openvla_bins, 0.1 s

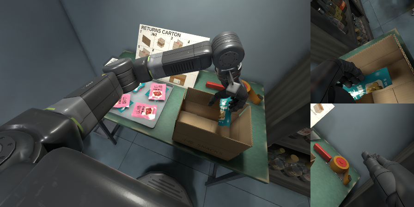R 498 61 394, 4 34 94, 12 -94 33, 30, tips 56 104 75, 27 144 97, 4 154 102, -17 145 98, -40 123 85. L 244 9 493, -17 54 82, -97 -22 -5, 66, tips 15 -7 124, 21 -87 126, 4 -88 126, -13 -87 121, -28 -89 109. Base. Head 22 53. Camera 1401, -1 -59 -81

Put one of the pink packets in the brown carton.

128 128 128 128 128 128 79 128 128 128 128 128 128 128 128 128 128 128 128 128 128 128 117 125 131 128 122 114 173 128 128 128 128 128 128 128 128 128 128 128 128 128 128 128 128 128 128 128 128
